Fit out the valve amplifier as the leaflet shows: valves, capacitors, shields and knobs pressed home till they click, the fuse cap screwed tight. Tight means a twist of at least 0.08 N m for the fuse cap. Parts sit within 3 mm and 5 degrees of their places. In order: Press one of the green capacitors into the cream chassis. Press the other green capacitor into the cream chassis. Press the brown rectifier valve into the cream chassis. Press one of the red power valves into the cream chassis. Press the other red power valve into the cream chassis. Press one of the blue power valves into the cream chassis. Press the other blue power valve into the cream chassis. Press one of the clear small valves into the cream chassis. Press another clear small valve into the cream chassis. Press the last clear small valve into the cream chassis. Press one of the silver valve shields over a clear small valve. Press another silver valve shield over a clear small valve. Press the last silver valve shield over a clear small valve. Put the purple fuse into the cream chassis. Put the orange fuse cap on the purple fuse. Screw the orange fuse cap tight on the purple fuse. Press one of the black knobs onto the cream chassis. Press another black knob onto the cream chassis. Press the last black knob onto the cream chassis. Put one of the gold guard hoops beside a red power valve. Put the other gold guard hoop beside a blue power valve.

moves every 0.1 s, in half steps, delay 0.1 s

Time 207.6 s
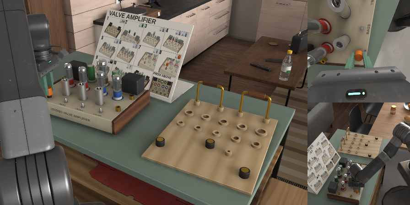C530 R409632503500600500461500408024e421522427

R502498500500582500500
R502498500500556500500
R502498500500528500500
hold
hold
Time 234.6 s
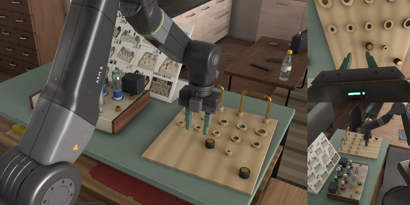C530 R535637450499600501589501455044e482513408

R543516492
R525514494
R510508498
R501502498
hold
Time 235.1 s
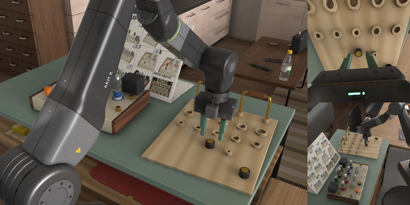C530 R544640449500600501589500455044e490517410

hold
hold
hold
R494498499
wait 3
R497514495
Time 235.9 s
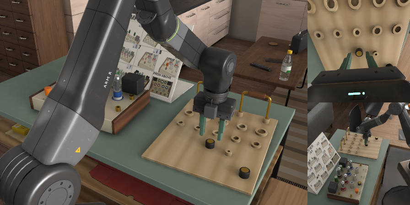C530 R543640449500600501589500455044e489517410

R494532493498500500500
R497534495
R498526499
R497514497
hold
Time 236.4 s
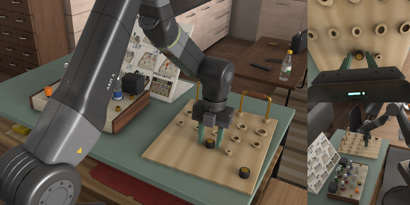C530 R543648448500600499589500455044e492520413

hold
R500498498502500500460
R500498498500500500460
R500498498500500500460
hold
